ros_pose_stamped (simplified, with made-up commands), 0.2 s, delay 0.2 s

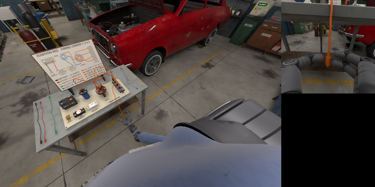R 676 -47 682, 96 21 -17, 21 -98 -1, 26, tips 0 -25 159, 15 24 160, -15 23 160. Base. Camera 121 -37 1722, 56 -26 -79, -43 -90 0
pose: {position: {x: 0.6760, y: -0.0470, z: 0.6822}, orientation: {x: -0.760, y: -0.077, z: -0.642, w: 0.071}}
gripper: {position: 0.0256}
thumb: {thumb_x: 0.0000, thumb_y: -0.0247, thumb_z: 0.1585}
index: {index_x: 0.0152, index_y: 0.0235, index_z: 0.1597}
middle: {middle_x: -0.0152, middle_y: 0.0231, middle_z: 0.1597}
base: {forward: 0.0000, left: 0.0000, turn_left: 0.000}

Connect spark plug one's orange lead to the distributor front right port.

pose: {position: {x: 0.6759, y: -0.0466, z: 0.6824}, orientation: {x: -0.760, y: -0.077, z: -0.641, w: 0.071}}
gripper: {position: 0.0136}
thumb: {thumb_x: 0.0000, thumb_y: -0.0187, thumb_z: 0.1585}
index: {index_x: 0.0152, index_y: 0.0169, index_z: 0.1597}
middle: {middle_x: -0.0152, middle_y: 0.0165, middle_z: 0.1597}
